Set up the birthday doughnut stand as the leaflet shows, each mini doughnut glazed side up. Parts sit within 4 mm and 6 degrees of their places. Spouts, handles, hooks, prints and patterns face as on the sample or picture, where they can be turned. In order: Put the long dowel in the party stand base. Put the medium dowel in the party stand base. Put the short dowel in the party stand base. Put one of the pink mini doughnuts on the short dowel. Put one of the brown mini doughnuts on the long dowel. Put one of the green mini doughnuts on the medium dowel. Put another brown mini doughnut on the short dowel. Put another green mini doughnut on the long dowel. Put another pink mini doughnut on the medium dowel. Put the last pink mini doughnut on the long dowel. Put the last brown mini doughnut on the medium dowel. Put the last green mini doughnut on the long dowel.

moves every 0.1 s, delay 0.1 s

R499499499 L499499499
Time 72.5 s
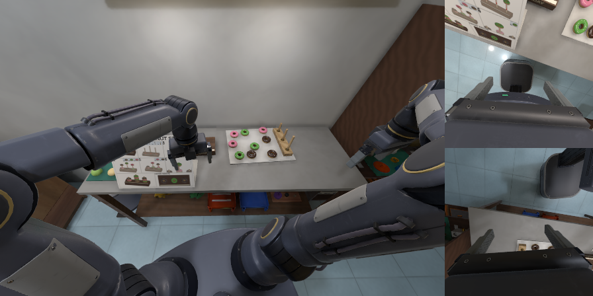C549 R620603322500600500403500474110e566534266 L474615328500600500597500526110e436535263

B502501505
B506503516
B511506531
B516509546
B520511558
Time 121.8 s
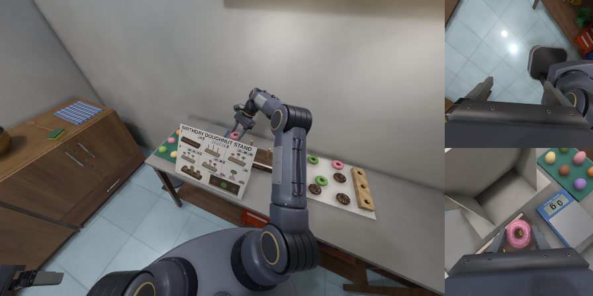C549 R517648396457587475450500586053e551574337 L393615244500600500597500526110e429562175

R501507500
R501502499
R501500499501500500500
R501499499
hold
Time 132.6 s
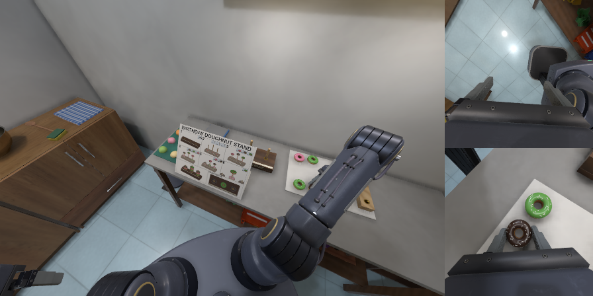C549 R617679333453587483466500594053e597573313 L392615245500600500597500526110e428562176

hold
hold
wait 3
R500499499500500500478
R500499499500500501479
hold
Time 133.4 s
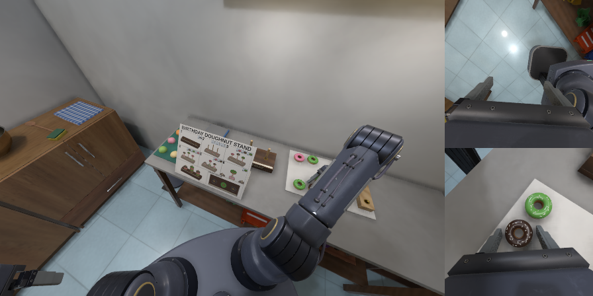C549 R617679333453587483466500594073e598573313 L392615245500600500597500526110e428562175

hold
R499499500
hold
hold
hold
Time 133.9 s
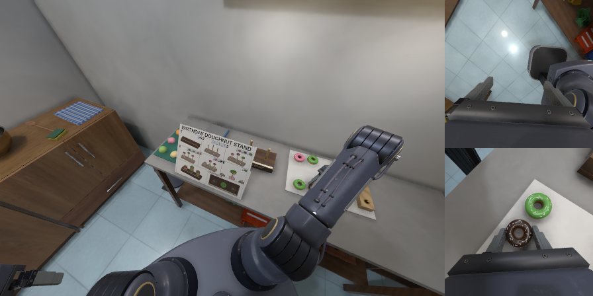C549 R617679333453586483466500594054e598573313 L392615245500600500597500526110e428562175

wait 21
R500500499500500499520
hold
hold
hold
hold
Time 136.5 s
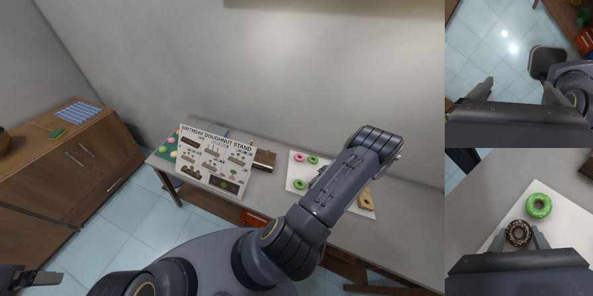C549 R617679333453587483466500594061e597573313 L392615245500600500597500526110e428562175

R499499500
hold
hold
hold
R500500500501501500478
R500500500501501500479
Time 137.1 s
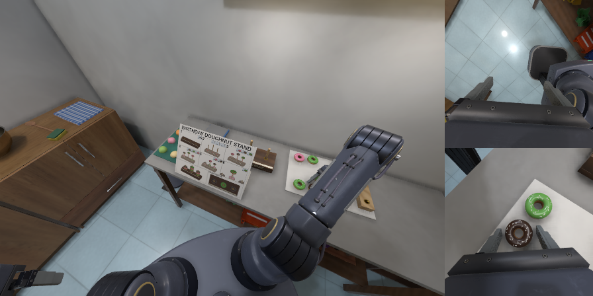C549 R617679333453587483466500594073e597573313 L392615245500600500597500526110e428562175

R500499499500500500500
hold
hold
hold
hold
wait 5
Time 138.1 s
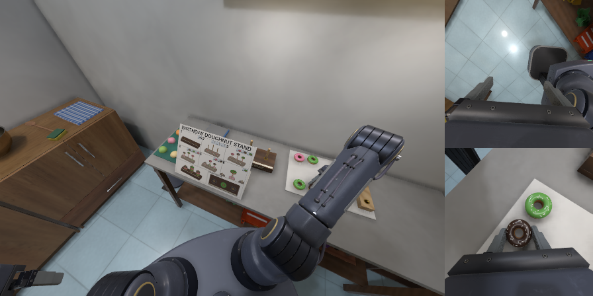C549 R617679333453587483466500594053e598573313 L392615245500600500597500526110e428562175

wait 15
R499500500500500500520
hold
hold
hold
hold
hold
hold
hold
R500499500500500500479
hold
R500499499
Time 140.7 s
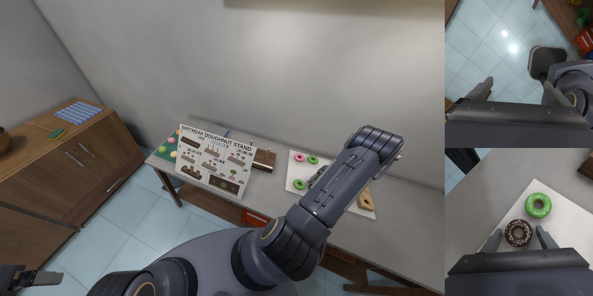C549 R617679333453587483466500594073e598573313 L392615245500600500597500526110e428562175

hold
hold
hold
hold
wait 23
R500493500
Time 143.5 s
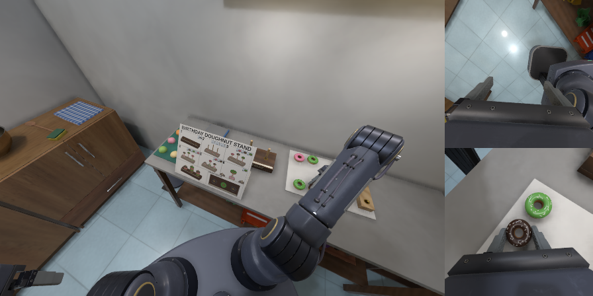C549 R617679333453587483466500594053e598573313 L392615245500600500597500526110e428562175

R499485500
R498472500
R496461501
R491450506500499500500
R484444511
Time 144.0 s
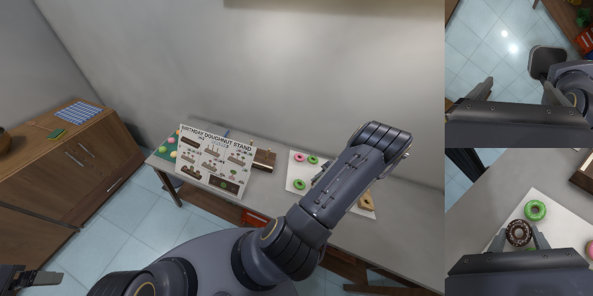C549 R616665334453587483466500594053e592563308 L392615245500600500597500526110e428562175

R474446517500498501500
R465454522500498501500
R458464528500497500500
R455474531500497500500
R452482533500497501500
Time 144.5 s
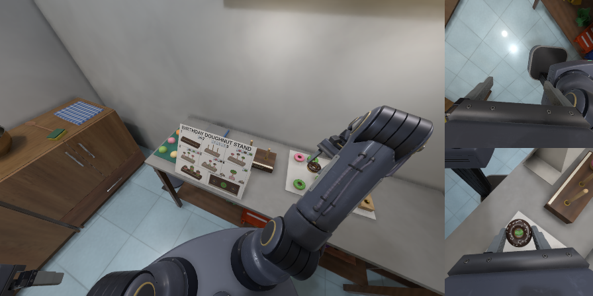C549 R599640346454587482462500593053e581551304 L393615245500600500597500526110e428562176

R450489534500497501500
R449495535500496500500
R448497536500496500500
R449499535500497501500
R449501535500497501500e488512521
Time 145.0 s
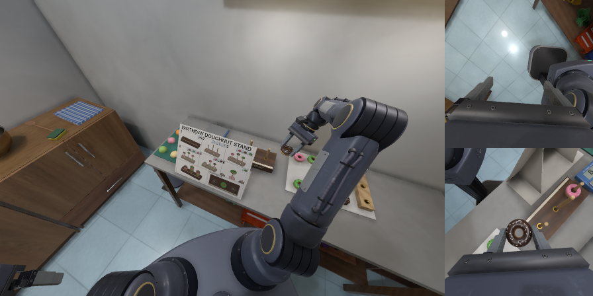C549 R571636365455587478456500590053e573553312 L393615245500600500597500526110e428562175

R448502536500497500500
R449502535501497500500
R455503530501497500500
R465504523
R477505515500499501500
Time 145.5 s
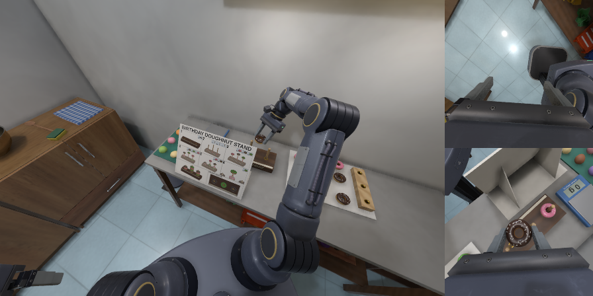C549 R545637383457587475451501587053e564561325 L393614245500600500597500526110e428562175

R488506508501499501500
R496504503
hold
R501499499500500500500
hold
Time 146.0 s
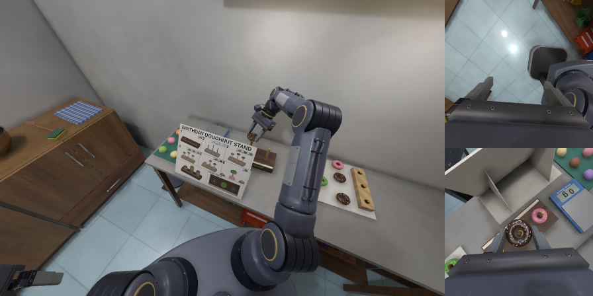C549 R540639387457587475450500587053e563563328 L393614245500600500597500526110e428562175

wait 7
R501499498
hold
hold
hold
R500504499
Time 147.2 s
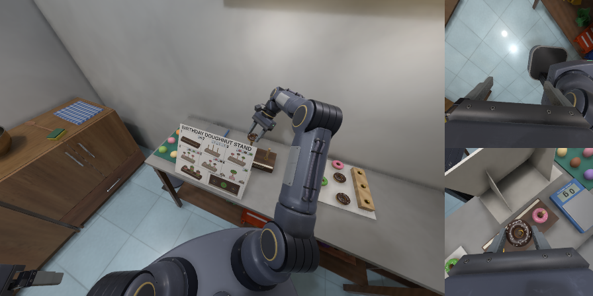C549 R540639387457587475450500587053e563563327 L393614245500600500597500526110e428562175

R500511499
R500520499
R500528499
R501532499
R501533500
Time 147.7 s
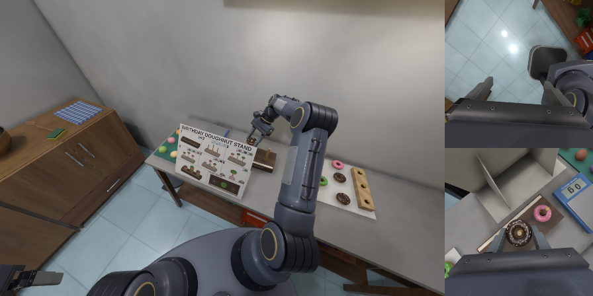C549 R540651387456586475450500587053e563567331 L393614245500600500597500526110e428562175

R500534499
R500533499
R500526499
R500519500
R500512499
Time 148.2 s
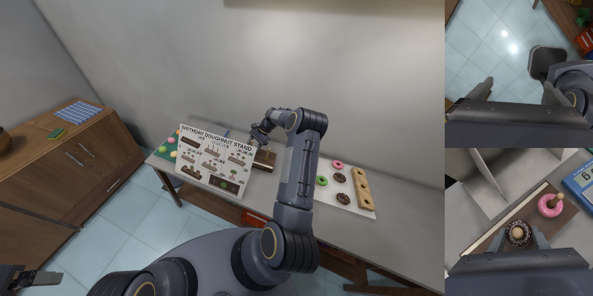C549 R540667387456586475450500587053e563575335 L393614245500600500597500526110e428562175

R500508499500500500520
R500504499
hold
hold
hold
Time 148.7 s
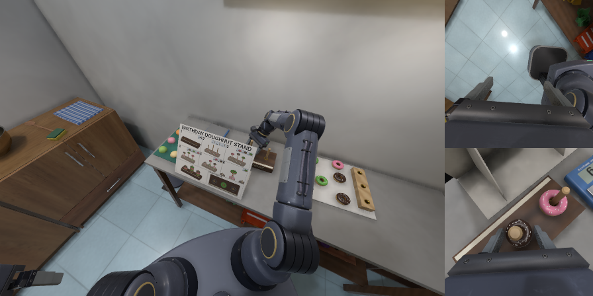C549 R540670387456586475450500587073e563576336 L393614245500600500597500526110e428562175

hold
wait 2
R501493499
R501485499
R500473499
R500462499
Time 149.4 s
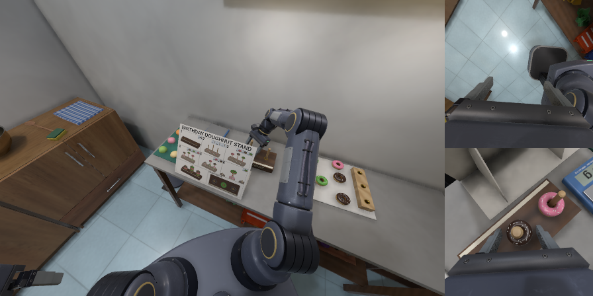C549 R540664387456586475450500587073e563573334 L393614245500600500597500526110e428562175

R502450497
R507443493
R517446486
R527452478500500500500
R537463470500501500500
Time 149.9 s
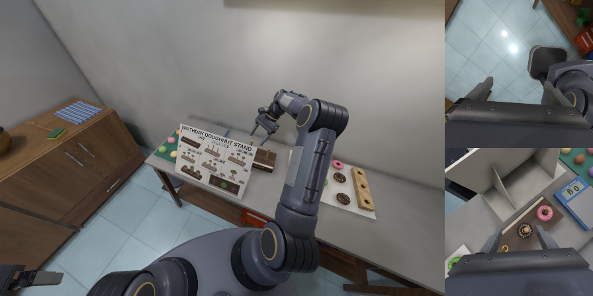C549 R547636381457587475450500587073e566558322 L393614245500600500597500526110e428562175

R543474465
R547484461500501500500
R548491461500501500500
R549498461499501500500
R548504462499501500500
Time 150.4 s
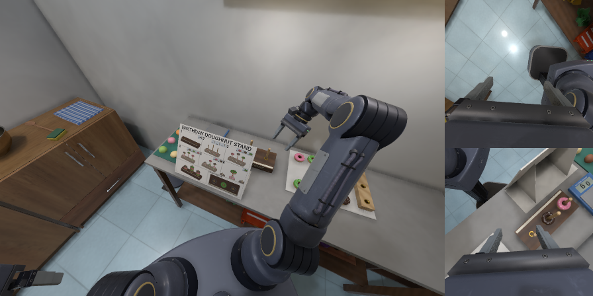C549 R572628361456587477452499588073e574549306 L393614245500600500597500526110e428562176

R548513462
R544521464500501500500
R540532468
R532542474
R525552480
